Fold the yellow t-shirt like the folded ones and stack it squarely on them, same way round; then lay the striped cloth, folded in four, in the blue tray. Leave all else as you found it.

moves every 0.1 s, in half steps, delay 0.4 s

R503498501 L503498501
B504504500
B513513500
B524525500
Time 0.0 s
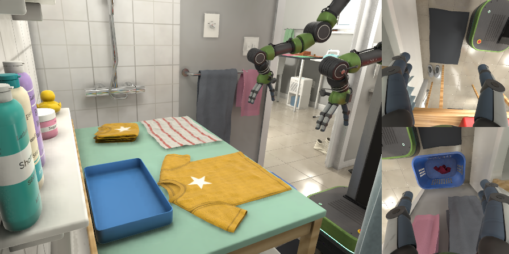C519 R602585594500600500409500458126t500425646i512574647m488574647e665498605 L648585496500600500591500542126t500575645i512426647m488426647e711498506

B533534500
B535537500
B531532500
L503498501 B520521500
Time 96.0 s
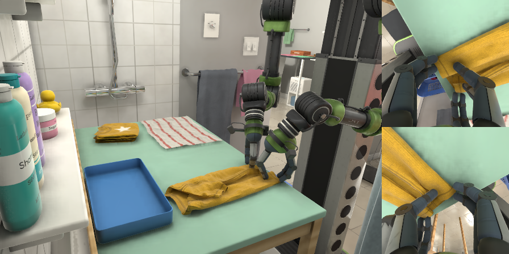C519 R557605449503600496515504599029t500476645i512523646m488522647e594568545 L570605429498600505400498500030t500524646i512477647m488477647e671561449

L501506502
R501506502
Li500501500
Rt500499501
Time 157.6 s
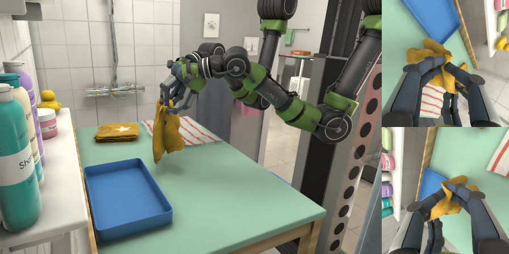C519 R483556463446582479550551570000t500495645i512509648m488513645e578568531 L488556442441581503423443528000t500505644i512490645m488490646e608565439

Re469544475 Le468540498
Re466544472 Le465542498
Re463544472 Le462542497
Re462544470 Le461542498
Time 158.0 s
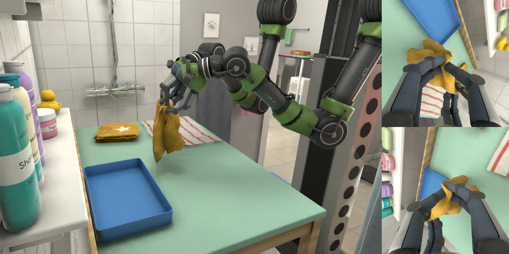C519 R483556463446582479550551570000t500495645i512509648m488513645e574573528 L488555442441581502423443528000t500505644i512490645m488490646e605570439

Re462544470 Le461542498
Re460542469 Le461540498
Re460540469 Le458538497
Re462538470 Le461536498
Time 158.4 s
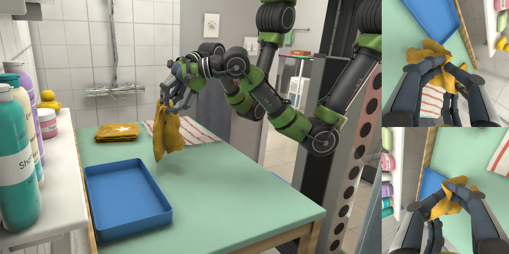C519 R483556463446582479550551570000t500495645i512509648m488513645e569580524 L488555442441581503423443528000t500505644i512490645m488490646e600577439

Re464534473 L503500501e463532498
R503500501e469528475 Le468528498
R503500501e474522480 Le474522497
Re478518484 Le479516497
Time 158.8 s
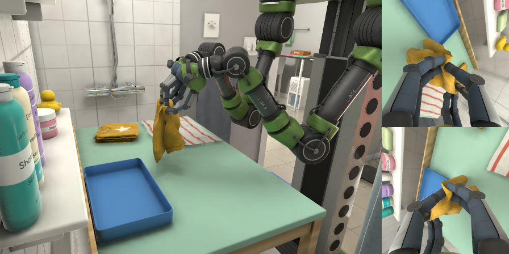C519 R483555463446582479550551570000t500495645i512509648m488513645e564587520 L488555442441581502423443528000t500505644i512490645m488490646e594583438

hold
hold
hold
hold
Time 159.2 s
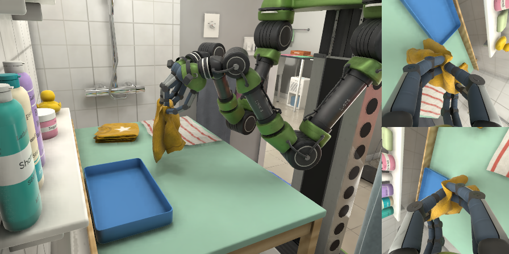C519 R483556463446582479550551570000t500495645i512509648m488513645e559591516 L488555442441581502423443528000t500505644i512490645m488490646e589587438

hold
R471500510499502503500 L471500508499504503500
R440498519 L438498516500508504500
R412498526498504505500 L409496524501510506500
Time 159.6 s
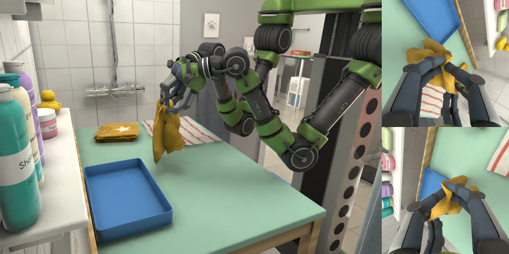C519 R483555463446582479550551570000t500495645i512509648m488513645e558591516 L488555442441581502423443528000t500505643i512490645m488490646e588588438

R403496529498506505500 L399496527499510507500
R402496532497506508500 L398496529500510509500
R406494532497506508500 L401496530500512509500
R408494531497506508500 L403496529500512509500
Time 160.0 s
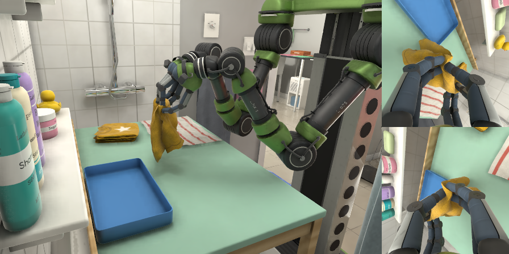C519 R476555464445581479550552569000t500495645i512509648m488513645e555590516 L481555444440580504424442530000t500505643i512490645m488490646e585586438

R411496532499506507500 L405496530500512509500
R411496532499506507500 L408496531500512509500
R415496532499506507500 L413496531500512509500
R421496534499506507500 L417496531501512511500
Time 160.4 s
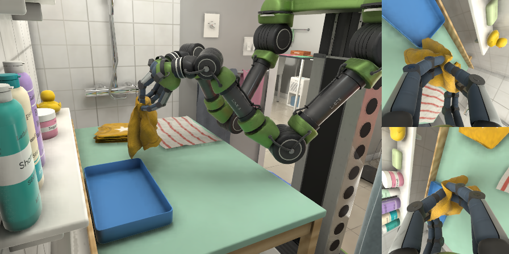C519 R461555469442579480551554567000t500495645i512509648m488513645e549588518 L465555448437578508429439534000t500505643i512490645m488490646e577580439

R426496535497506508500 L422496533501512511500
R431496537497504508500 L428496534500512509500
R437496539497506508500 L433496536500512509500
R444498540499506507500 L439496540500512509500
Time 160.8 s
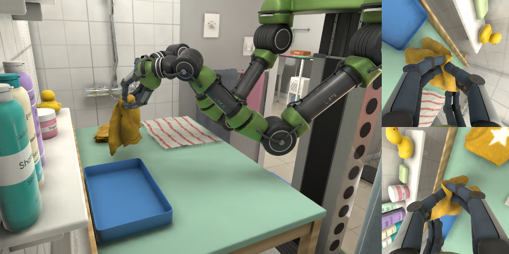C519 R447555474439577482551556565000t500495645i512509648m488513645e543585520 L451555453435575512433436539000t500505643i512490645m488490646e570573440

R449498541499506507500 L447496541500512509500
R456498542499506507500 L455498543500512509500
R463498546499504507500 L462496544500510509500
R470498547498504510500 L468498548499508512500
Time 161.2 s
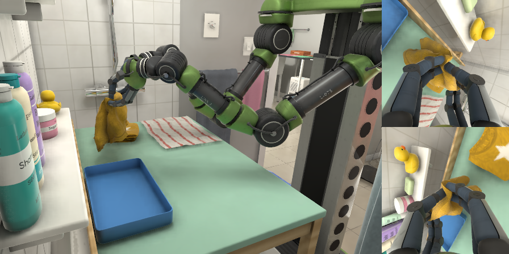C519 R436555480436575483551559563000t500495645i512509648m488513645e539583522 L439554459433572516439433542000t500505643i512490645m488490646e564567441

R473498549498502510500 L473498549499506512500
R475498548499502512500 L476498550497504513500
R478498549499500512500 L478496549497502513500
R480498548499500512500 L478498549497502513500
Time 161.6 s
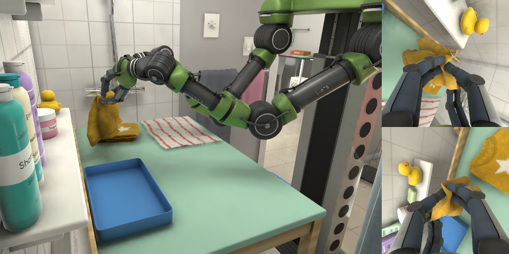C519 R429554487433572484550561561000t500495645i512509648m488513645e537583525 L432554466431569520444431546000t500505643i512490645m488490646e560562443

R480500548499500512500 L480500548497502513500
R479500547497500513500 L479500547497502513500t500474483
R479500547497500513500 L481498548497502513500
R479500547497500513500 L481498546497502513500
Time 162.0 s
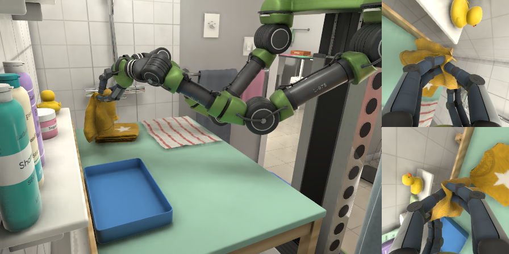C519 R425555495429568484547564561000t500495645i512509648m488513645e538584529 L428554474427565520449428548000t500505643i512490645m488490646e559560447

R479500547499500512500 L481500546497502513500
R481500546499500512500 L481500546497500513500
R481498546499500512500 L482498545499500512500
R482498545498500510500 L484498544498500510500
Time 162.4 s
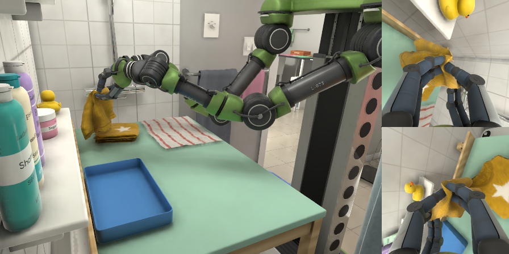C519 R422555502424563483543567560000t500495645i512509647m488513645e538585533 L424555481423561520454426549000t500505643i512490645m488490646e558558451

R482500545498500510500 L484500544496502511500
R482500545499500512500 L483500542496502511500
R481500543499500512500 L483500542497502513500
R483500542497500513500 L485500541497502513500
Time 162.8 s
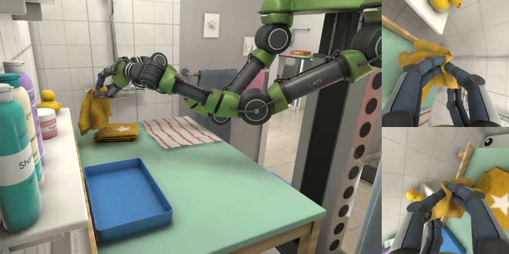C519 R418555509421559482539570560000t500495645i512509647m488513645e539585536 L421555488420556520459424550000t500505643i512490645m488490646e556555454

R483502542497500513500 L487498540497502513500
R485502541497500513500 L487500540497502513500
R486500539499500512500 L487498536499502512500
R489500528 L493500526
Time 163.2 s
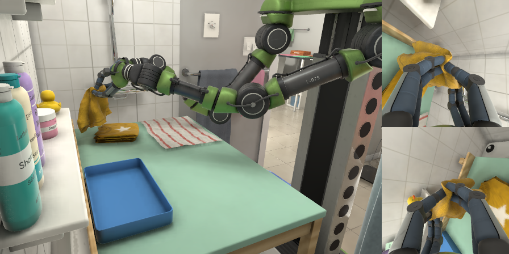C519 R415555516418554482535573559000t500495645i512509647m488513644e539585539 L417555495417552520464422552000t500505643i512490645m488490646e555551458

L499496512498500505500
L504496503
hold
hold
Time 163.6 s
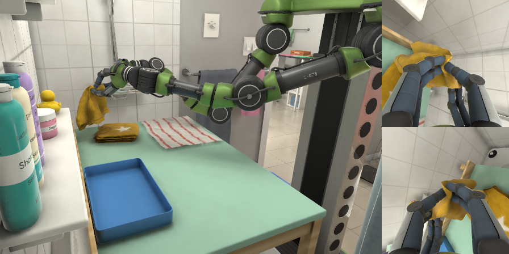C519 R412556522415549481531575559000t500495645i512509647m488513644e539586542 L414556502414547520470421553000t500505643i512490645m488490646e552545461

hold
hold
hold
hold
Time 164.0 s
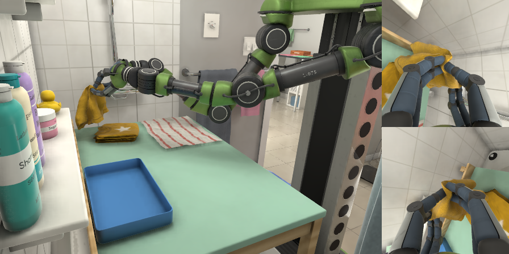C519 R412556523415549482530575559000t500495645i512509647m488513644e539586542 L414556502414546520470421554000t500505643i512490645m488490646e552544461

R505496497
hold
hold
hold
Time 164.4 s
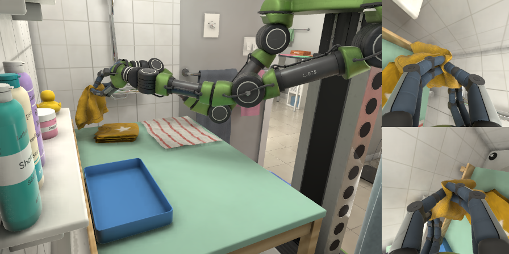C519 R411556523415549482530575559000t500495645i512509647m488513644e539586542 L414556502414546520470421554000t500505643i512490645m488490646e552544461

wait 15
R501510502 L506510499
R501522502 L505522502
R500534504 L506532504
R502536504 L506534504
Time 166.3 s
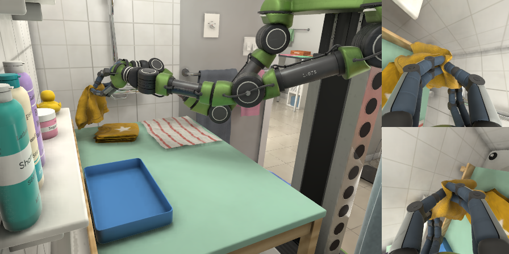C519 R412556523415549482530575559000t500495645i512509647m488513644e539586542 L414556502414546520470421554000t500505643i512490645m488490646e552544461

R502534504498502501500 L508534503
R504530503 L509530500
R505526502 L509526500
R507522501 L512522501502500499500
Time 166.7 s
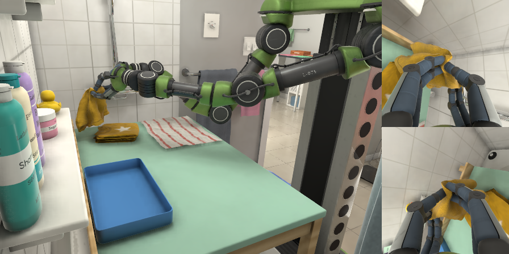C519 R411560523415549482530575559000t500495645i512509647m488513644e541587542 L414560503414546520470421554000t500505643i512490645m488490646e552543461

R510518502 L514516502
R514514502502500499500 L519514502501500497500
R523510502501500497500 L526510503500500496500
R530508503502500495500 L535506502500500496500
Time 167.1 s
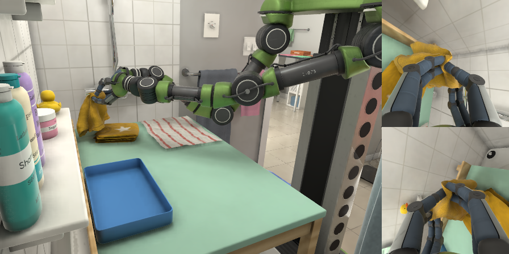C519 R412565524414548482530576558000t500495645i512509647m488513644e543588542 L414565503414546520470421554000t500505643i512490645m488490646e552543462

R538506503 L542504503500500496500
R542504503502500495500 L547504501503500496500
R544506502 L547504501503500496500
R544508502500500496500 L547506501503500496500
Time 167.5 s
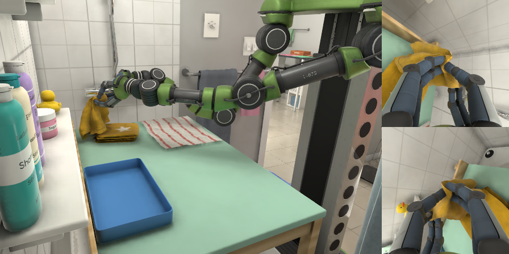C519 R414567524415550482531575558000t500495645i512509647m488513644e546589542 L417567504415548520469422553000t500505643i512490645m488490646e554548462

R542510503500500496500 L544508502502500495500
R540512504501500493500 L541510502501500493500
R539514502501500493500 L541512502501500493500
R538516503501500493500 L540514500501500493500
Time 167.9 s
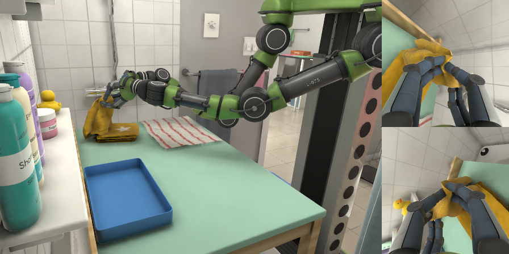C519 R420568525416552482533574559000t500495645i512509647m488513644e550592542 L423569505416550521467422553000t500505643i512490645m488490646e560558461

R538518503501500493500 L541516502501500493500
R538520503501500493500 L541520502501500493500
R537522502503500492500 L539520502501500493500
R537522502501500493500 L538522503501500493500
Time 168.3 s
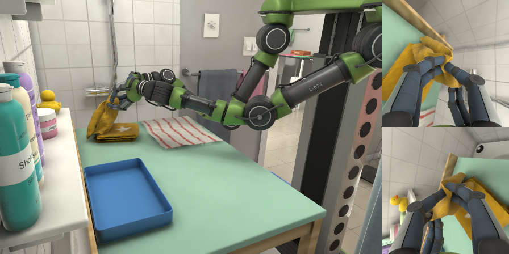C519 R426571525418555483536572559000t500495645i512509647m488513644e555594542 L429571505417553521464423552000t500505643i512490645m488490646e565565461

R537524502503500492500 L537522502501500493500
R535524502500500491500 L535524502501500493500
R534524501500500491500 L534524501502500490500
R532526502500500491500 L532524502502500490500
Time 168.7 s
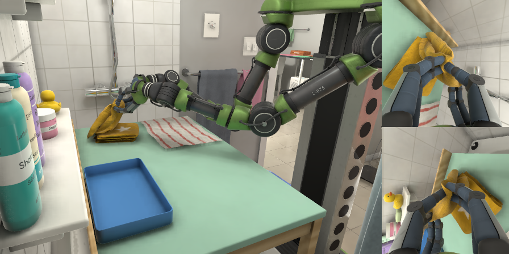C519 R432575526420558483539570559000t500495645i512509647m488513644e559595542 L435575505420556521461424552000t500505643i512490645m488490646e569570460

R530526501503500492500 L532526502502500490500
R530528501502500490500 L530528503500500491500
R528528502502500490500 L530528501501500493500
R528530502500500491500 L530530501501500493500
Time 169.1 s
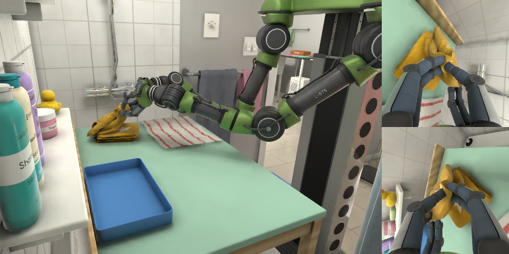C519 R437579526423562483542568559000t500495645i512509647m488513644e563597542 L440579506422559521457426552000t500505643i512490645m488490646e572573460

R528530502500500491500 L528532502502500490500
R528532502501500493500 L528532502502500490500
R525532501503500492500 L525534501502500490500
R523532502503500492500 L525532501501500493500
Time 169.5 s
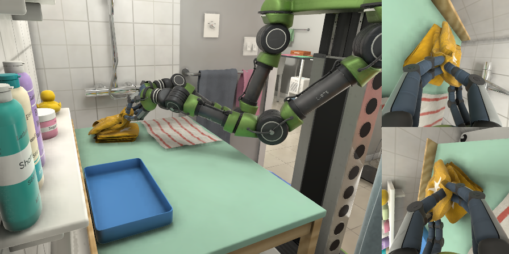C519 R441584526426566484546566560000t500495645i512509647m488513645e567598542 L444584506425563521454427551000t500504643i512490645m488490646e575576460

R518524500 L518522500
hold
L506504499501500497500
hold
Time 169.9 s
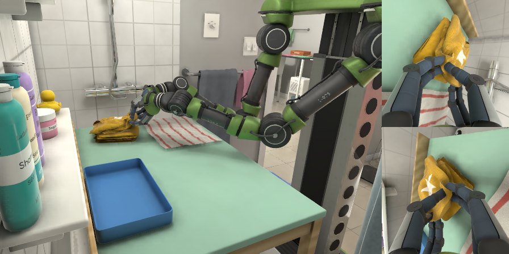C519 R445589527429569484548563560000t500495645i512509647m488513645e571599542 L448589506428566522450430551000t500504643i512490645m488490646e578578459

hold
hold
Rt500529480i500472485m500482492 Lt500475483m500522488
Rt500518487i500482490m500489495 Lt500485490i500513494m500513493
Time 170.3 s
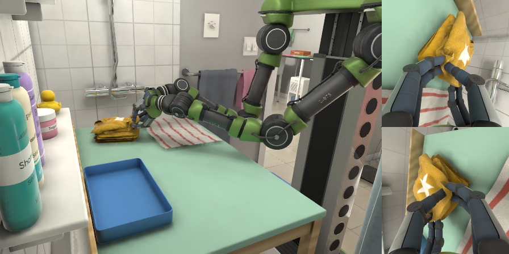C519 R446591527430570485549562561000t500495645i512509647m488513645e572599542 L449591507429567522449430550000t500504643i512490645m488490646e579579459

Rt500496497i500502497m500502500 Lt500506499i500496499m500497498
R504496500499498498500t500480500i500516499m500512502 L504496500t500521502i500485501m500485500
Rt500477501i500519500m500514502 Lt500524503i500482502m500482501
Rt500478502i500519501m500514502 Lt500521503i500484502m500484502
R504496500t500491501i500508501m500506501 Lt500509501i500492501m500492501
R505496502t500498500i500502500 L504496500t500502500i500498500m500498500
